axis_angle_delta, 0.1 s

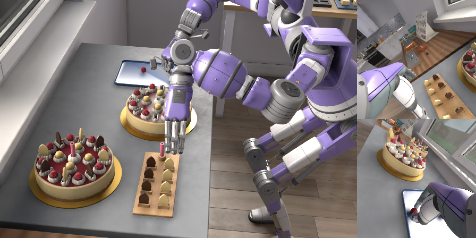R 497 -145 826, 0 0 -100, 77 64 0, 5, tips 15 33 125, 15 62 125, 6 44 73, -10 40 65. L 561 442 983, -1 0 -100, -18 -98 0, 96, tips 15 12 123, 21 -106 124, 4 -106 125, -13 -107 122. Base. Camera 678 1414 1756, -11 -80 -59, -99 10 4

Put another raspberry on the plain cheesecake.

right position: 0.0 0.4 1.8; gripper: 0.0; thumb: 0.0 0.3 -0.1; index: 0.0 -0.3 -0.1; middle: 0.0 0.0 -0.3; ring: 0.0 0.0 -0.2
left position: 0.0 0.0 0.0
